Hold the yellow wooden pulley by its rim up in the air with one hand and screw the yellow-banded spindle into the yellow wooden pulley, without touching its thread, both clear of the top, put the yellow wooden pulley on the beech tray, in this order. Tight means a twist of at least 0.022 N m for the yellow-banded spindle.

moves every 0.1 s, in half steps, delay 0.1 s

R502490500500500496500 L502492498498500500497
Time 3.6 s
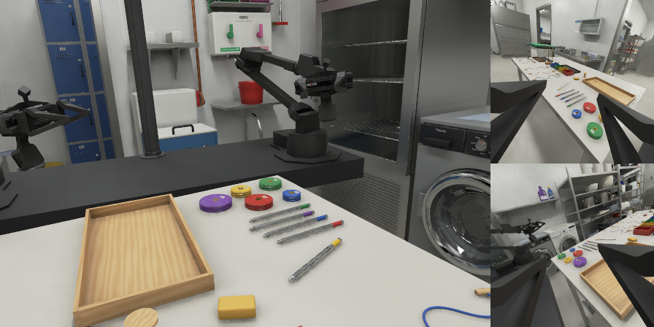C517 R420523425599508494493503400066 L550517458474508404405515527066

R508490500490496499500 L500492494
R516492503476492503500 L499496484500502500500
R532494506447482509500 L496498466504506498500
R550496507419472515500 L493500446506510498495
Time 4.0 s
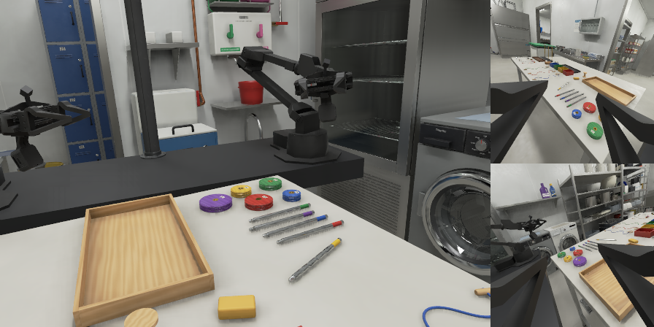C517 R421524426599511497498492400066 L549518457473509404405514529063

R564498510395460520500 L490500429510512497500
R570498510379454521500 L489502421512514497497
R574500510371448519500 L489504415512514497500
R576500510367444514500 L491504411512514497497
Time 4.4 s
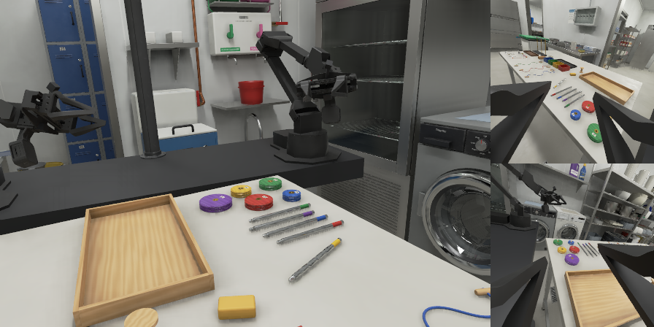C517 R431526428596525510524437426066 L547520446465517408408514537055

R575502512367440510500 L491506409512514495500
R575502514367438506500 L491508411514512495500
R573502514370436503500 L489508413514512495500
R573502514370432499500 L487510413514512493495
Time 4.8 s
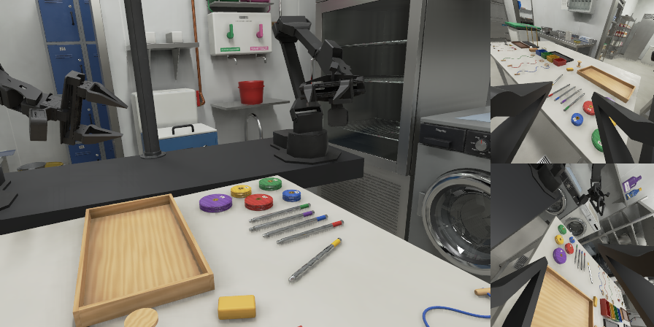C517 R442529430590541517542409497066 L545523433459527413412512545052

R575502512372428495500 L487510413514512493500
R575502512372426493500 L487510411514512493497
R576502510374424491500 L489510411514512493500
R574500510376422491500 L489512409514512493497
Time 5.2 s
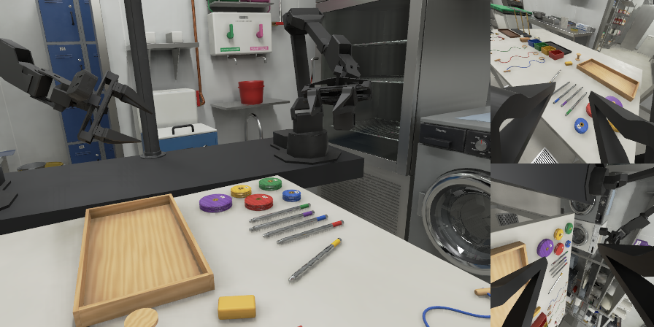C517 R452531433582553520526434570066 L543527420454536419415509552044

R574500510378418491500 L489514411515512491500
R574500510382416491500 L489514413515512491500
R574502510384412493500 L487516415515512489500
R574502510384412493500 L485520413513512489500
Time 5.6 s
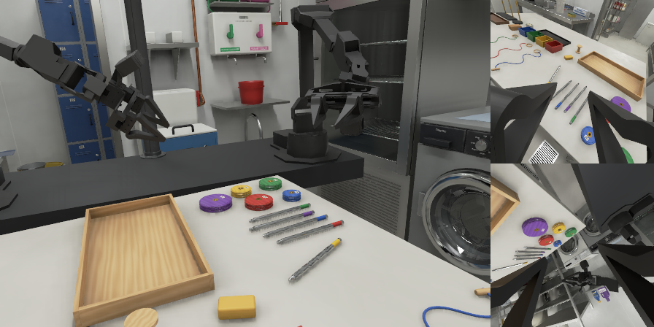C517 R463534434575563518482492598066 L541531407450546427419505558041

R572506510386410497500 L485522413513510489500
R572508510386410499500 L487522415513510489500
R572508510386410503500 L489522417515508489500
R572508508385410505500 L489522419515510487500
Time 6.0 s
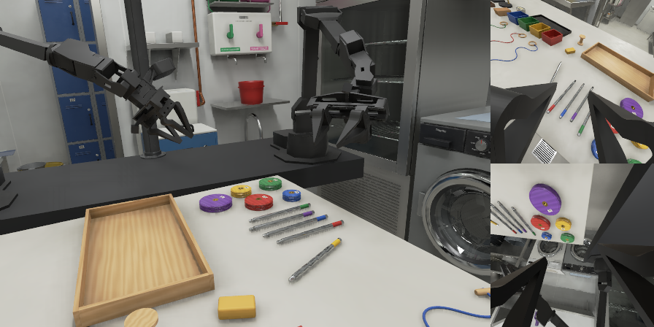C517 R472538436568572513443541571066 L539536395449555433422503562041

R570508506385412509500 L489526421515510487500
R570510506385414513500 L486530423513510487500
R568510502383418519500 L486534429513510489500
R566510502382422523500 L486538433513508489500
